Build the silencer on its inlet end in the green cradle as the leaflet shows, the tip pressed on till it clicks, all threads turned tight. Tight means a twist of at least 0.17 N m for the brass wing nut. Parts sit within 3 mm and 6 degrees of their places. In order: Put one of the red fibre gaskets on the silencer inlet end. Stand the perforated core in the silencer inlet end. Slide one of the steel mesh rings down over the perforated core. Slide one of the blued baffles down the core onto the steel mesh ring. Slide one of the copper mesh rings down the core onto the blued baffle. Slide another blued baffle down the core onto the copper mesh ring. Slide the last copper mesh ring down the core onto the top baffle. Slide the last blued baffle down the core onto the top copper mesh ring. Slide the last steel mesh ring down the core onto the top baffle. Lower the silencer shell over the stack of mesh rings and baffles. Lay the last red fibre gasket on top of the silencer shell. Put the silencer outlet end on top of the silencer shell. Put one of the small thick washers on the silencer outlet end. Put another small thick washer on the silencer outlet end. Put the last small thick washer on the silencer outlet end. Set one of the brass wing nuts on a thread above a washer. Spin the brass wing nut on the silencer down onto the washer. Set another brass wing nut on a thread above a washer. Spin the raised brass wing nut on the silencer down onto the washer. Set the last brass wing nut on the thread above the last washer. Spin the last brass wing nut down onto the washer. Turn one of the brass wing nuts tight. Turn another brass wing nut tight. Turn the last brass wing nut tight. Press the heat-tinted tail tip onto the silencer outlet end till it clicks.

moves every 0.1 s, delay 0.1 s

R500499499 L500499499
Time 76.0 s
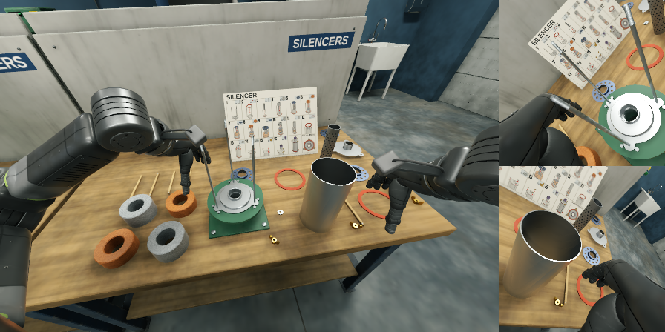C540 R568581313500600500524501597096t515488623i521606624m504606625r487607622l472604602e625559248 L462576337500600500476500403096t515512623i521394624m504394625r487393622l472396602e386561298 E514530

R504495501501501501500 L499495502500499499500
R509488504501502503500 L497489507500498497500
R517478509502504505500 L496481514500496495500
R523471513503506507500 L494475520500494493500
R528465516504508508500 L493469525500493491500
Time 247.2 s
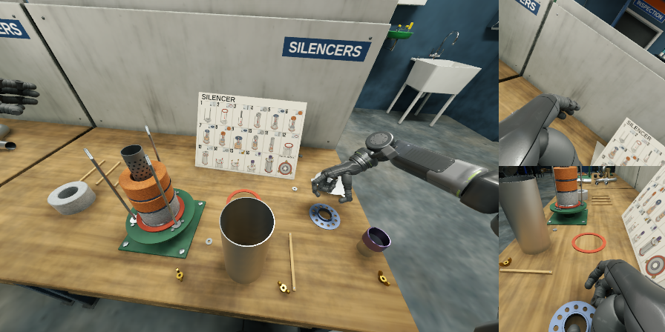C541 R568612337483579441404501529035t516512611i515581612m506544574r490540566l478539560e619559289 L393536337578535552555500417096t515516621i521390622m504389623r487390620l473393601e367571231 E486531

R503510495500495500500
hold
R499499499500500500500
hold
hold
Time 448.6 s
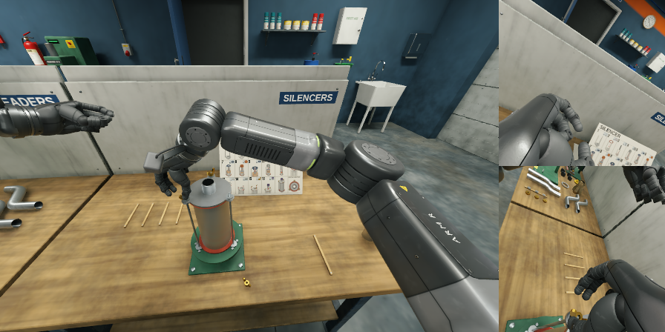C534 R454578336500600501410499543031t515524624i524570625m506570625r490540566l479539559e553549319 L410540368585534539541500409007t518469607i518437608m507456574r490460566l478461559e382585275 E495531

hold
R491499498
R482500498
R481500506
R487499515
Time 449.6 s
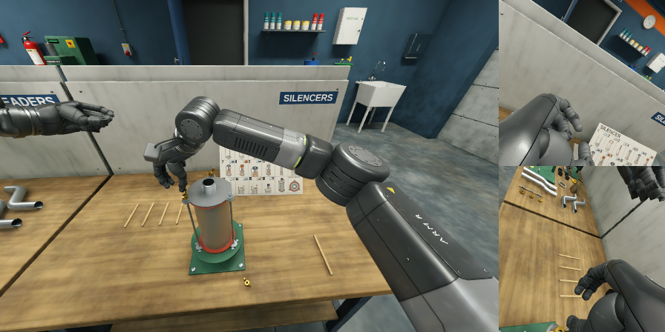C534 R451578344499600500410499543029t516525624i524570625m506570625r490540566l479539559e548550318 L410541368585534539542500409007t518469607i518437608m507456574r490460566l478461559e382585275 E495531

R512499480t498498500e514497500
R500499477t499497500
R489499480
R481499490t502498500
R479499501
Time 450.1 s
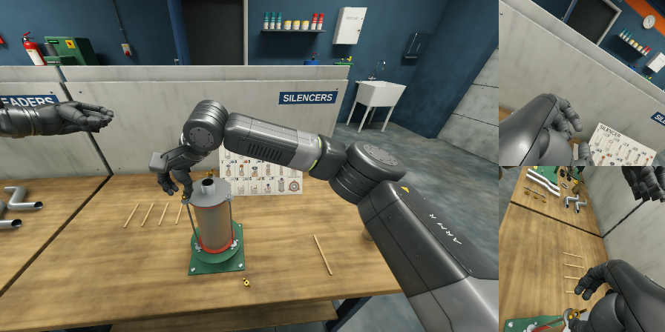C534 R453579336499600500410499543032t513523624i524570625m506570625r490540566l479539559e550549319 L410540367585534539541500409007t518469607i518437608m507456574r490460566l478461559e381585275 E495531

R485499512t503501500
R494499519
R506499520t501503500
R516499516t499503500
R522499506
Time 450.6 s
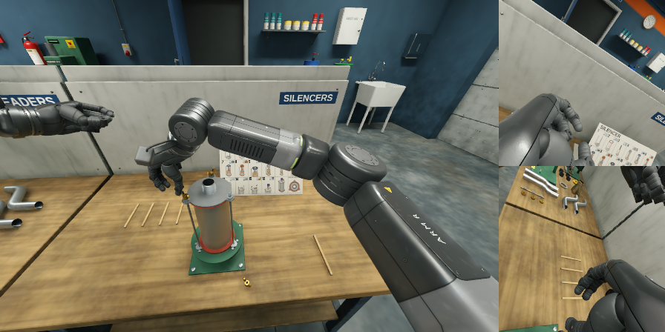C534 R449579343499600500410499543031t518523624i524570625m506570625r490540566l479539559e548550318 L410541368585534539542500409007t518469607i518437608m507456574r490460566l478461559e382585275 E495531

R523499494t497500500
R515500483t497499500
R506500477t498498500e507496500
R493499478t499497500
R484498484t501497500
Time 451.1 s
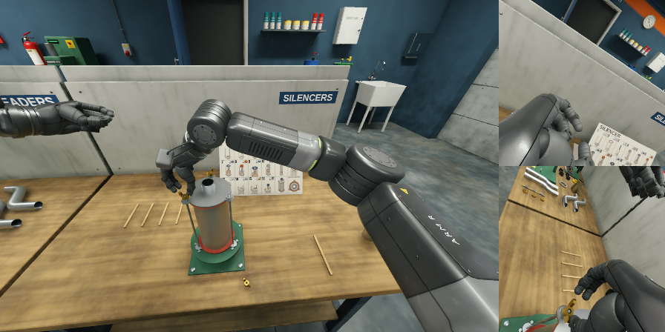C534 R455579338499600500410499543030t513525624i524570625m506570625r490540566l479539559e553549318 L410540367585534539541500409007t518469607i518437608m507456574r490460566l478461559e381585275 E495531

R479499496t502499500
R481499508t503501500
R490499518
R501499522
R513499518t500503500
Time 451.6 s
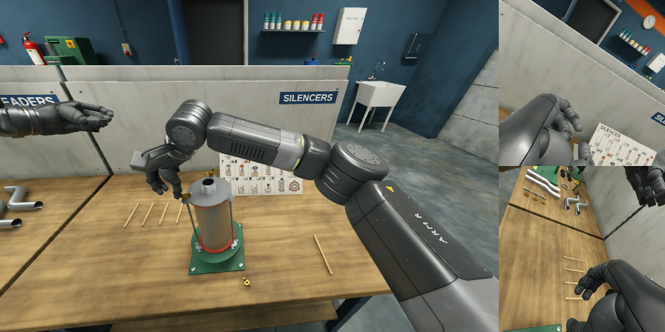C534 R448579339499600500410499543033t516522624i524570625m506570625r490540566l479539559e546549318 L410540368585534539542500409007t518469607i518437608m507456574r490460566l478461559e382585275 E495531

R521499509
R523499497
R520499487t498499500
R509499479
R498499477t499497500e501494499
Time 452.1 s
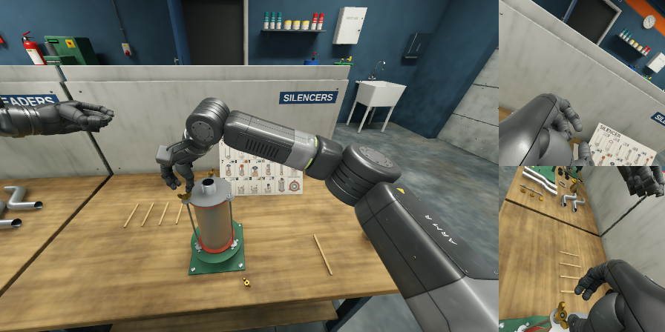C534 R455579342499600500410499543028t515527624i524570625m506570625r490540566l479539559e553551319 L410540367585534539541500409007t518469607i518437608m507456574r490460566l478461559e382585275 E495531

R486499482t500497501e487494499
R480499491t501498501
R480500504t502500500
R486498515t502502500
R497499520
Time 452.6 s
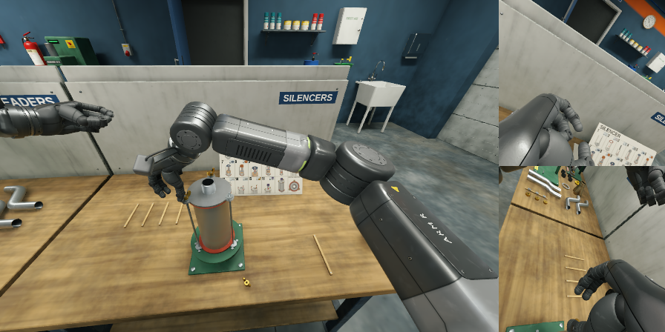C534 R449579336499600500410499543034t514521625i524570625m506570625r490540566l479539559e548549319 L410540368585534539542500409007t518469607i518437608m507456574r490460566l478461559e382585275 E495531

R508499520t500503499
R518499513t499503499
R523499503
R522500491
R515500481
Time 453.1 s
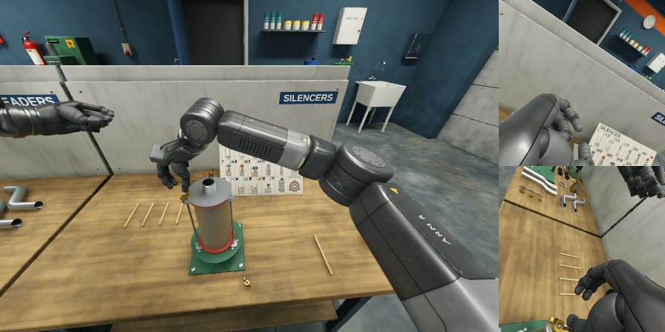C534 R453579344499600500410499543028t516526624i524570625m506570625r490540566l479539559e551551319 L410541368585534539541500409007t518469607i518437608m507456574r490460566l478461559e382585275 E495531

R502499477t499497501e502497500
R490499479e493493499
R483499489t501497501e483495499
R481499499
R487498503t503502500
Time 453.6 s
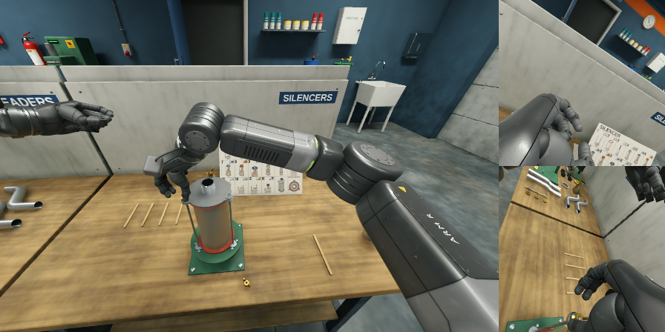C534 R451579336499600500410499543034t513520625i524570625m506570625r490540566l479539559e549549319 L410540367585534539541500409007t518469607i518437608m507456574r490460566l478461559e381585275 E495531

hold
Rt501506499
Rt501507498
Rt500508498
R502495500t500505499
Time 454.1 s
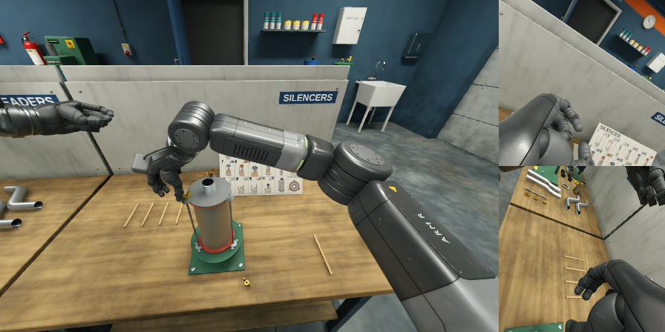C534 R449579336499600500410499543034t516521625i524570625m506570625r490540566l479539559e548549318 L410540368585534539542500409007t518469607i518437608m507456574r490460566l478461559e381585275 E495531

R503488499t499509499i500497500m500497500r500500499l500500499
R505480495500499500500t500514498i500495499m500495499r500500497l500500497
R508475488500497500500t500515497i499493499m500493498l501500497
R513475477500493500500t501512497i499493499m500493498r500500497
R519480464500489500500t499491502i500503501m500503501r500500502l500500502
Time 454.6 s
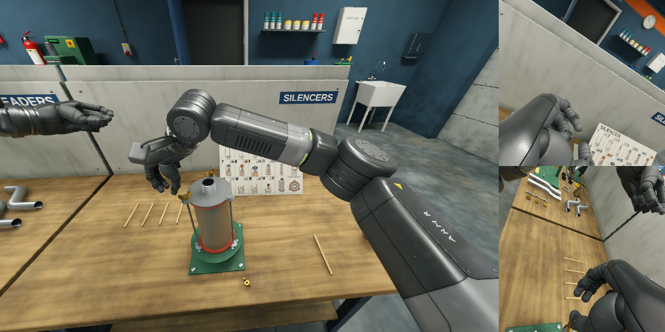C534 R451571333499600500409499541012t516537622i523564624m506564624r490540563l479539557e550545318 L410540367586534539541500409007t518469607i518437608m507456574r490460566l478461559e382585275 E495531

R523487455500486500500i501505501r500500502l500500502e520496500
R526493453500485500500
R527501458500483499500r500500502l500500501
R528513466500482499500t500499500l500500501
R526526478499482499500
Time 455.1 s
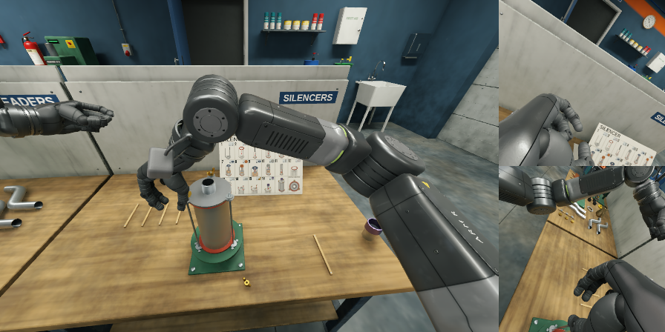C534 R463568312499600501401499515027t515526624i524568625m506568625r490540566l479539559e562547318 L410540368585534539541500409007t518469607i518437608m507456574r490460566l478461559e381585275 E495531

R525538490499482500500
R524545499499482500500
R523549503500483499500
R522549504500483499500
R521548505500484500500e519532492
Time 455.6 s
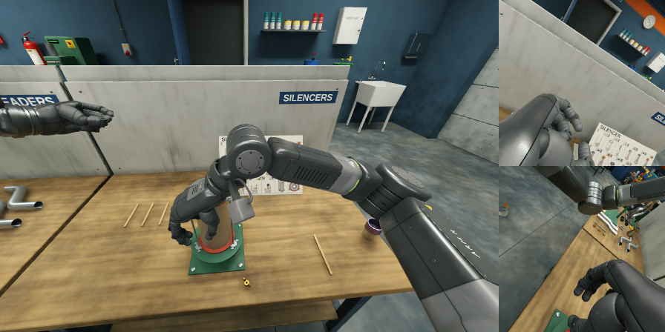C534 R474587309499600500401500486027t515526624i524568625m506568625r490540566l479539559e571563317 L410540368585534539541500409007t518469607i518437608m507456574r490460566l478461559e381585275 E495531

R522549505500484500500e518530490
R522549505500484500500e515528490
R521548505500484500500
R521548506500484500500
R521548505500483500500
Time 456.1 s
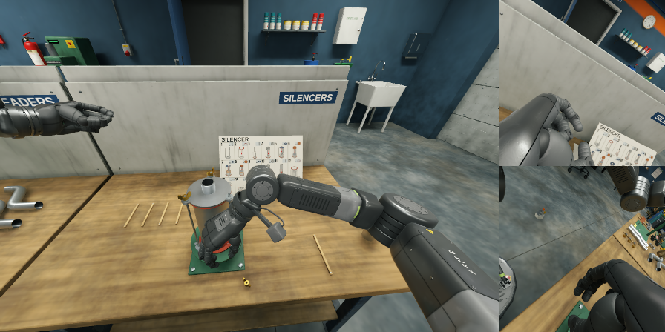C534 R484613312499600500409499458027t515526624i524568625m506568625r490540566l479539559e580579312 L410540368585534539541500409007t518469607i518437608m507456574r490460566l478461559e381585275 E495531

R522549505501483499500
R520545505501485499500
R519541505500486500500
R516533503500489500500
R512524502501492500500
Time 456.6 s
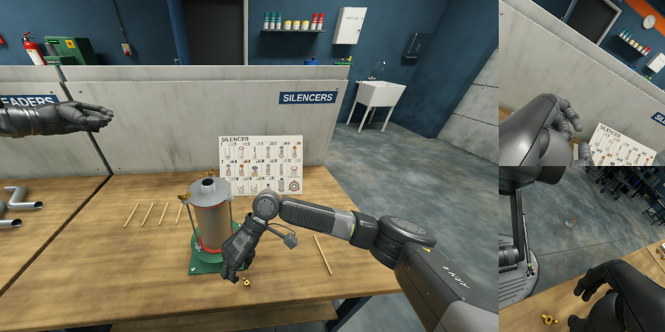C534 R495639315500600499426499433027t515526624i524568625m506568625r490540566l479539559e583592306 L410540368585534539542500409007t518469607i518437608m507456574r490460566l478461559e381585275 E495531

R507514501501495500500
R503506500500497500500e499499501
hold
hold
hold
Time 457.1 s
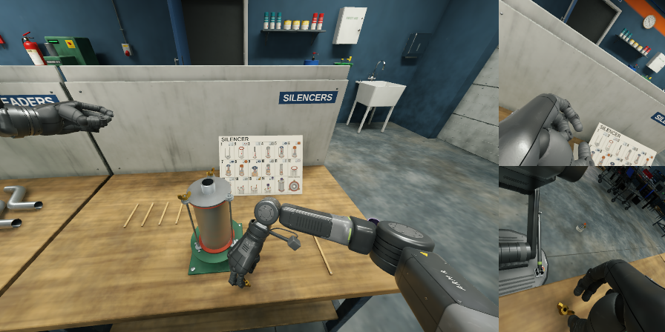C534 R498644315500600500430500428027t515526624i524568625m506568625r490540566l479539559e583592306 L410540368585534539542500409007t518469607i518437608m507456574r490460566l478461559e381585275 E495531

R501505498
R501511497500501500500
R501516497
R501517498
R500516499
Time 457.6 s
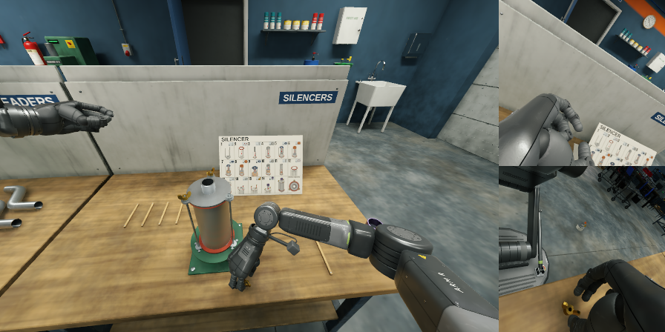C534 R498651315500600500430500429027t515526624i524568625m506568625r490540566l479539559e582595305 L410540368585534539542500409007t518469607i518437608m507456574r490460566l478461559e381585275 E495531

R500513499
R501506500501500500500
R501502499
hold
hold
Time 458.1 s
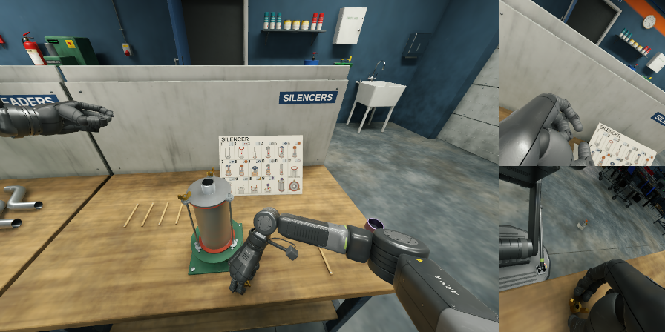C534 R498654315500600500430500429027t515526624i524568625m506568625r490540566l479539559e582597304 L410540368585534539541500409007t518469607i518437608m507456574r490460566l478461559e381585275 E495531

R501499499
Rt500503500i500498500m500498500
Rt500505500i500496500m500496500
Ri500496500m500496500
Rt500504500i500495500m500496500
Rt500504500i500495500m500496500
Rt500504500i500495500m500496500
Rt500504500i500495500m500495500
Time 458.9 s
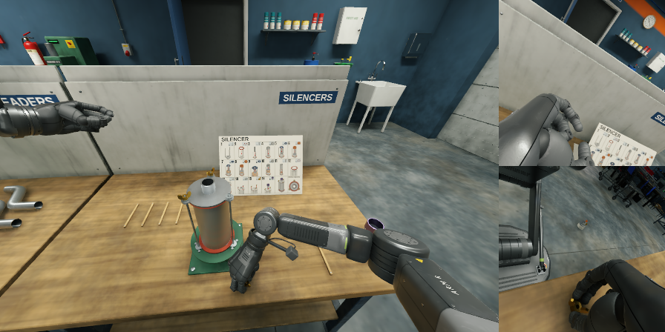C534 R498654315500600500430500429015t515531624i524561625m506562625r490540566l479539559e582597304 L410540368585534539541500409007t518469607i518437608m507456574r490460566l478461559e381585275 E495531

Rt500505500i500495500m500495500
Rt500500499i500499500m500495500
Rt500500499i500501499m500495500
Rt501508498i499496499m500498499r500500499
Rt501515496i499493498m500498498r500500497l500500498
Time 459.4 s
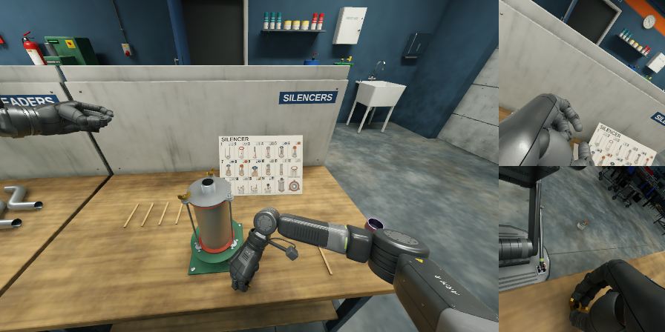C534 R498654315500600500430500429009t515532624i524558626m506556626r490540566l479539559e582597304 L410540368585534539541500409007t518469607i518437608m507456574r490460566l478461559e381585275 E495531

Rl501500497
Ri498493498m500496498r500500497
Rt502511497r500500497l501501498
Rr500500497l500500498
Ri499492497m499496498r500500497l500500498
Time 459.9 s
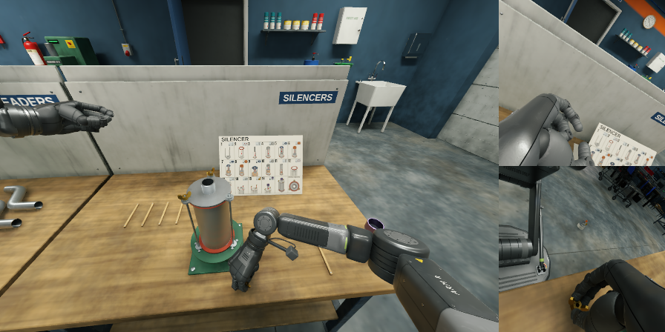C534 R498654315500600500430500429006t514536624i524558626m507556625r491540562l479540556e582597304 L410540368585534539541500409007t518469607i518437608m507456574r490460566l478461559e381585275 E495531

Rr500500497l500500498
R501495499l500501498
R501486499r499501498l500501498
R500474499500502500500
R500464497500506500500
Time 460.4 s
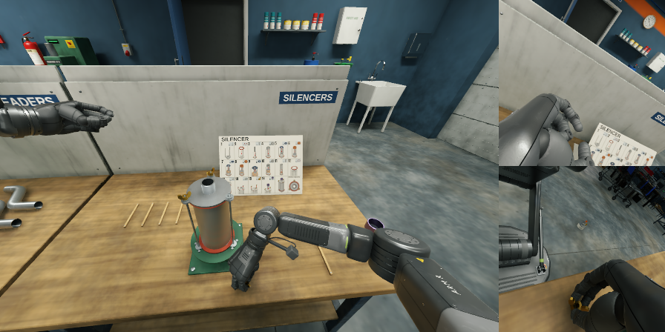C534 R498651315500600500430500429006t514535624i525557626m506556625r490540558l479541553e583595305 L410540368586534539541500409007t518469607i518437608m507456574r490460566l478461559e381585275 E495531

R500456495500512500500t503511497r500501499l500501499e512481504
R499452493500516500500e515478503
R499449492500518500500
R499449492500519500500t502512496i498492497m500497499r500501499l500500499
R499449492500519500500
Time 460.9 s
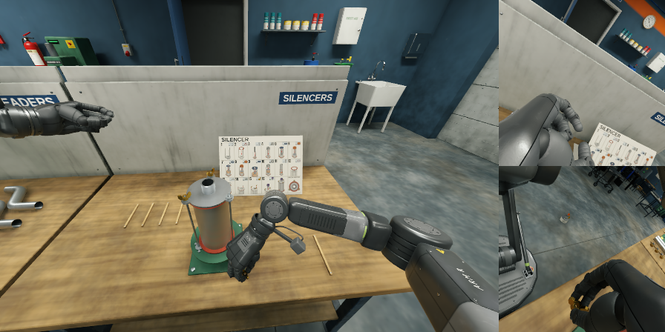C534 R497630312500600501416501446006t515535624i525557626m506555625r490541557l478542552e589587306 L410541368586534539541500409007t518469607i518437608m507456574r490460566l478461559e381585275 E495531

R498448492499519501500t502514495i497490496m500496498r500501499
R498449492499518501500t503515495i497489496r500501499
R499449492500519500500m500495498e505471505
R499450492500519500500e502467506
R499450492499519500500
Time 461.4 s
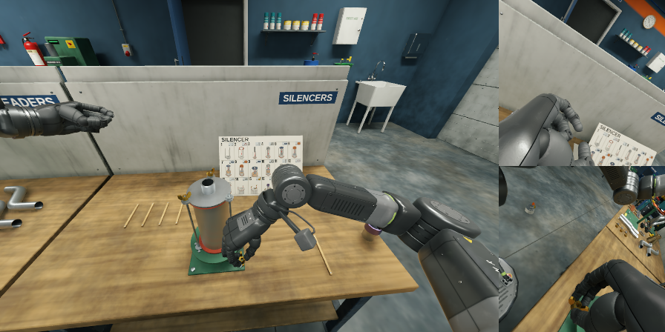C534 R495601308500600501402501480005t515536624i524558626m506555625r490543556l478542551e593571309 L410541368586534539541500409007t518469607i518437608m507456574r490460566l478461559e381585275 E495531

R499452493499519500500
R498455494500518500500
R498460497500518500500
R498464499500519500500
R498468501500519500500
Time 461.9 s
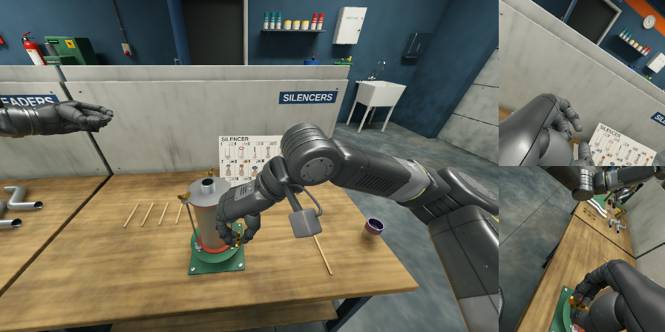C534 R494580306501600500401501511005t515536624i524558626m506555625r490543556l478542551e591557310 L410540368586534539541500409007t518469607i518437608m507456574r490460566l478461559e381585275 E495531

R498472503500519500500
R498477506500519501500
R498482508500519501500
R498487510500519500500
R497492512500518500500
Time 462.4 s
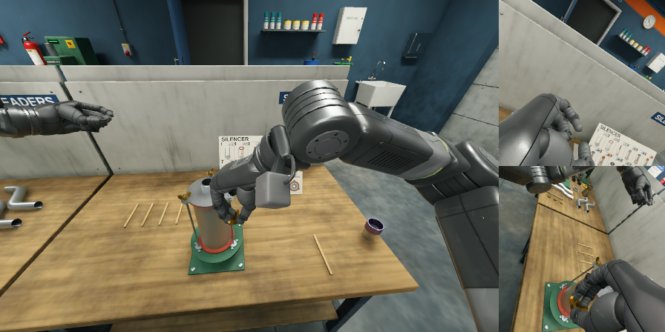C534 R493566309500600500410500544005t515536624i524558626m506555625r490543556l478542551e588545311 L410540368585534539542500409007t518469607i518437608m507456574r490460566l478461559e381585275 E495531

R497496514501519500500e492485500
R497500516501519500500e492486500
R497504518500519500500e492493502
R497507519500518500500e490496503
R497509520500519500500
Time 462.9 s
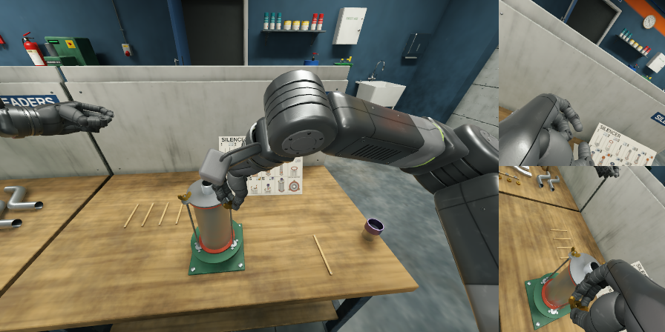C534 R490566318500600500432501574005t515536624i524558626m506555625r490543556l478542551e582538312 L410540368585534539541500409007t518469607i518437608m507456574r490460566l478461559e381585275 E495531

R496508521501519500500
R496510520501518500500
R497509520501518500500t502515495i497488495m500497498
R497509520500519500500
R497509520500519500500
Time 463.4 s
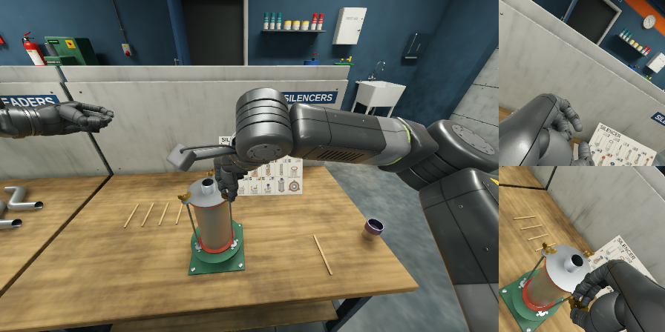C534 R488572329501600500461500592005t515536624i524558626m506555625r490543556l478542551e575538314 L410541368585534539542500409007t518469607i518437608m507456574r490460566l478461559e381585275 E495531

R497508519501518500500t502512496i498489496m500498499
R497507517501516500500t502510497i499490497m500499500
R498506514501513500500
R499504510500510500500
R500502506500506500500m500497499
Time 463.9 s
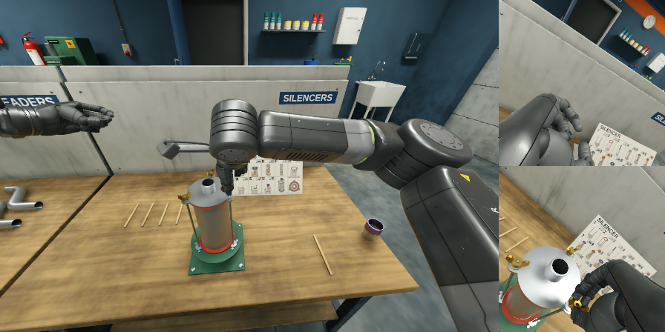C534 R486576338501600500487500599006t515536624i524557626m507556625r490543556l478542551e569538315 L410541368585534539542500409007t518469607i518437608m507456574r490460566l478461559e382585275 E495531

hold
hold
hold
R502499498501500501500
R503500497501500502500
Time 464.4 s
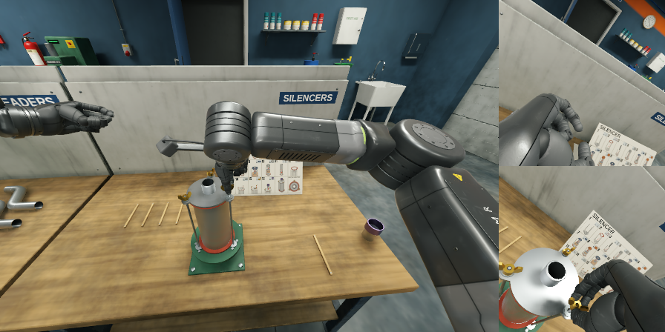C534 R486576340501600500492500600006t515535624i525557626m507556625r490543556l478542551e567538316 L410541368585534539541500409007t518469607i518437608m507456574r490460566l478461559e381585275 E495531

R504502497
R504503498500500501500
R503504499
R501505499
R501505499
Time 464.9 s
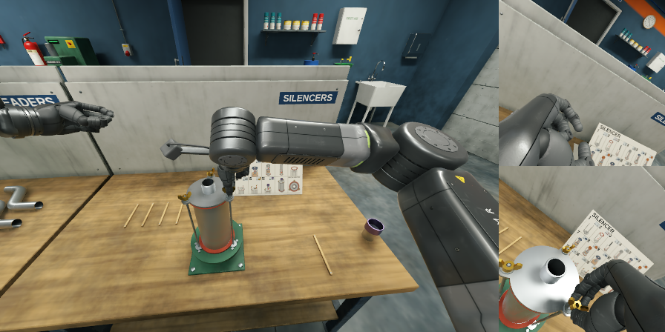C534 R487578339499600501492499600006t515535624i525557626m507556625r490543556l478542551e569540316 L410541368585534539541500409007t518469607i518437608m507456574r490460566l478461559e381585275 E495531

R501505499
R501503499t503510497m499498499
R501501498
hold
hold
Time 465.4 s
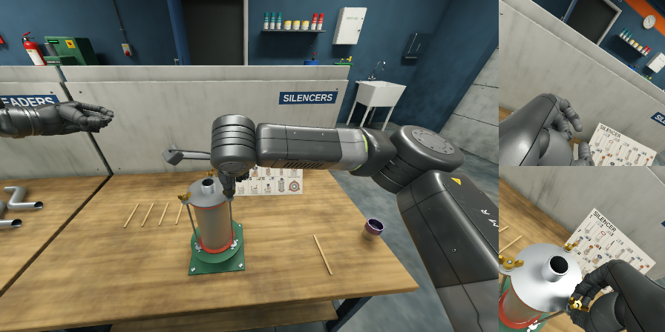C534 R487580339499600501492499600006t515535624i525557626m506556625r490543556l478542551e569541316 L410541368586534539541500409007t518469607i518437608m507456574r490460566l478461559e381585275 E495531

R501499499t504512496i497489496m500496498
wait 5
Rt502506498i499495498m500498499
Rt500500501i500499500m500499500
Rt500499500i500501500m500501500
Rt500499500i500502500m500502500
Rt500498500i500502500m500503500
Rt500497500i500503500m500503500
Rt500492500i499508500m500509500r500499504l500499503
Rt500491499i499510499m500511500r500499503
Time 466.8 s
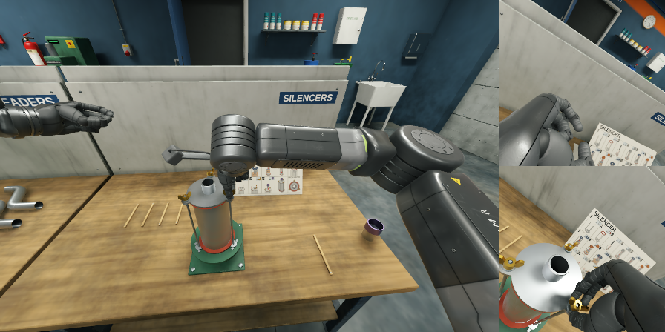C534 R487580339499600501492499600014t515531625i524561626m506560625r490543556l478542551e569541316 L410541368585534539542500409007t518469607i518437608m507456574r490460566l478461559e381585275 E495531

Rr500498506l501498506
Rt500497500i500503500m500504500r500499504l500500504
Rl500500503
Rr500500502l500500502
Rr500500502
R501498499r500500502
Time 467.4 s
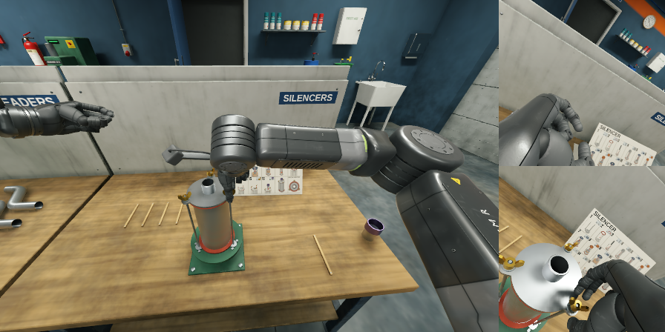C534 R487580339499600501492499600031t515524625i524570626m506570625r490541563l478540558e569541316 L410541368585534539541500409007t518469607i518437608m507456574r490460566l478461559e381585275 E495531

R500497500r500500502l501500501
R498497501
R497496503
R497496504l500499501
R497496503
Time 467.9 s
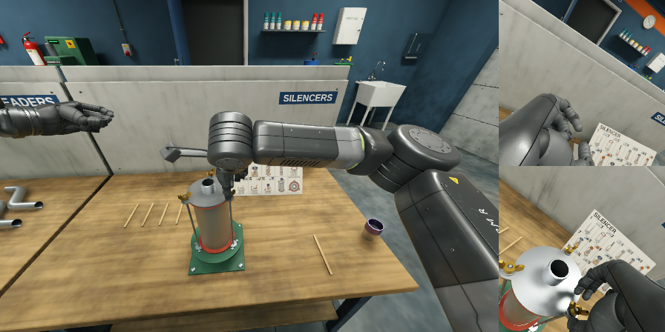C534 R486579341499600500492499600031t515524625i524570626m506570625r490541565l479540559e568541316 L410541368585534539541500409007t518469607i518437608m507456574r490460566l478461559e381585275 E495531

R498496502
R499497501
hold
hold
hold
R495499506
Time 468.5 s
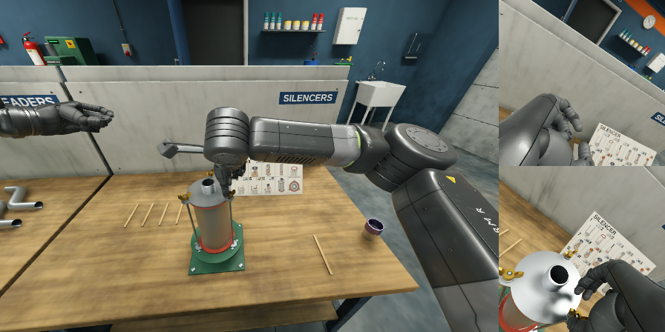C534 R484578342499600501492499600031t515524625i524570626m506570625r490541565l479539560e566540316 L410541368585534539541500409007t518469607i518437608m507456574r490460566l478461559e381585275 E495531

R491499514
R496499519
R507499519
R518500512t501503499
R524500503t500503499
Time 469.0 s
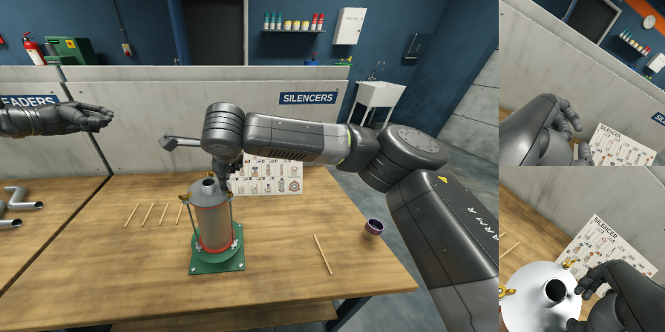C534 R484579349499600500492500600033t516522625i524570626m506570625r490541565l479539560e567542317 L410541368586534539542500409007t518469607i518437608m507456574r490460566l478461559e382585275 E495531

R521499491
R514499481
R501499477t498499500e501495499
R490499479t498498501
R482499488500500500500t499497501
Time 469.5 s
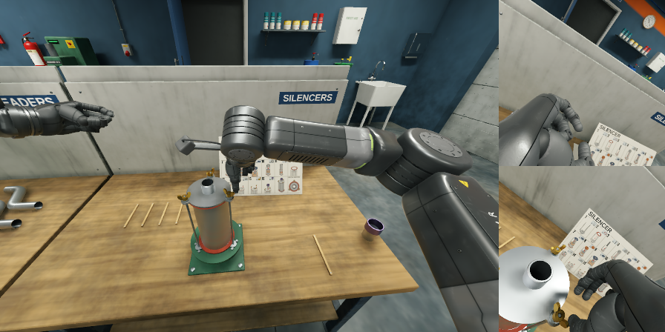C534 R489579343499600501492499600028t514526624i524570626m506570625r490541565l479539560e570541316 L410541368585534539541500409007t518469607i518437608m507456574r490460566l478461559e381585275 E495531

R479500499
R484499511t502498500
R492499519
R504499521t503501500
R514499516t502503500
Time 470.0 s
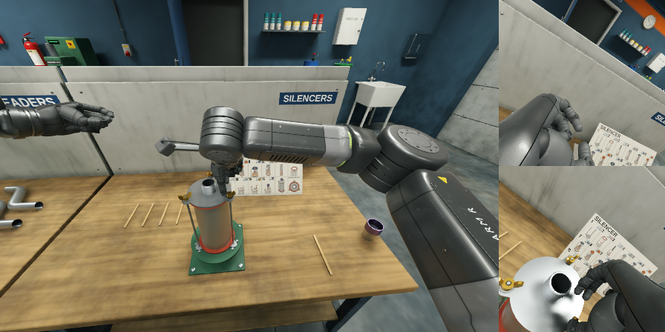C534 R482579347499600500492500600034t515521625i524570626m506570625r490541565l479539560e564542317 L410541368585534539542500409007t518469607i518437608m507456574r490460566l478461559e382585275 E495531

R522499506
R523499496t499503500
R517499485t498502500e516499497
R508499478e507497498
R495500478t498499500e494495501
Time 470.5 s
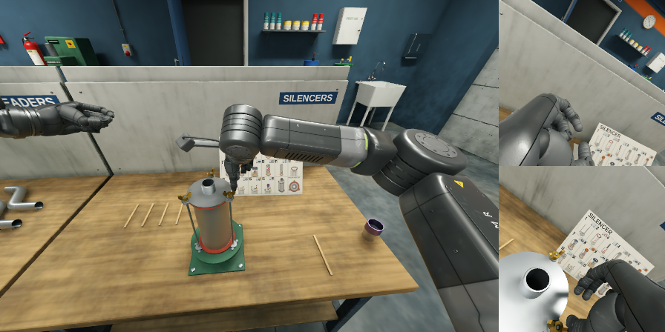C534 R490579348498600501492499600029t517526624i524570626m506570625r490541565l479539560e572542316 L410541368585534539541500409007t518469607i518437608m507456574r490460566l478461559e381585275 E495531

R485500484
R479499494t499497500
R480498506
R488499516t502498500
R499500521
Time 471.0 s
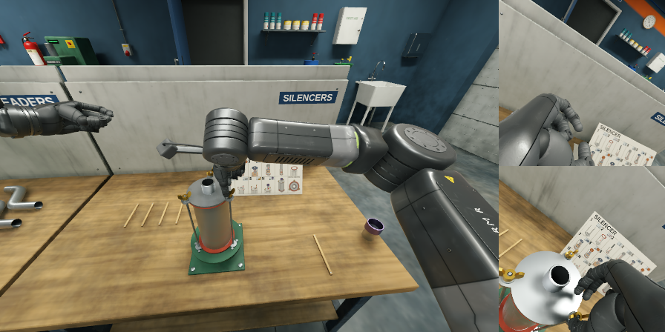C534 R482579344499600501492499600032t513522624i524570626m506570625r490541565l479539560e564541317 L410540368585534539542500409007t518469607i518437608m507456574r490460566l478461559e381585275 E495531

R511499518
R520499512t501503500
R523499500
R521499489
R511499480t498501499e511495497
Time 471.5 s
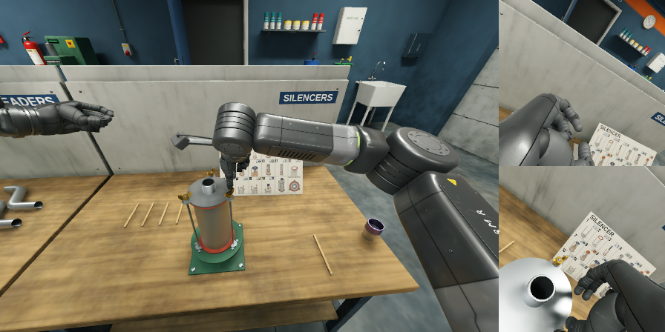C534 R489579349499600501492499600030t517525625i524570626m506570625r490541565l479539560e571542316 L410540368585534539541500409007t518469607i518437608m507456574r490460566l478461559e382585275 E495531

R500500477e500495499
R488500481t498498500
R481500489
R480499502t500497501
R484498512
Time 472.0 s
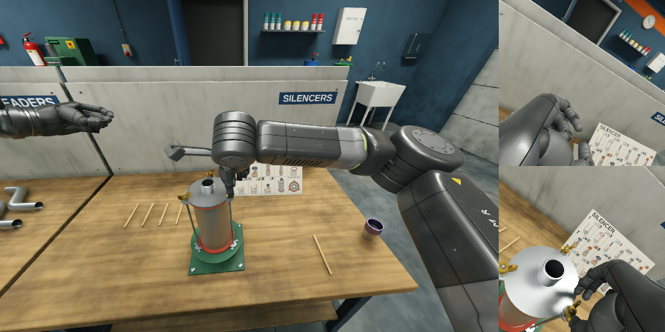C534 R486580342499600501492499600030t513525624i524570626m506570625r490541565l479539560e568541316 L409541368585534539541500409007t518469607i518437608m507456574r490460566l478461559e381585275 E495531

R495499519t502499500
R506499521t502501500
R517499515t502502500
R523499506t501503500
R522499493t499503500
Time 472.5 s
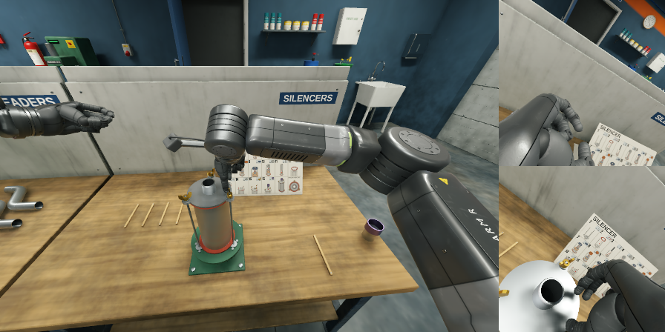C534 R486579350499600500492499600032t517522625i524570626m506570625r490541565l479539560e569542316 L410541368585534539542500409007t518469607i518437608m507456574r490460566l478461559e382585275 E495531

R516499483e514498497
R504499477e505494498
R493499478t498499500e492495501
R483500486t499498500
R479500496
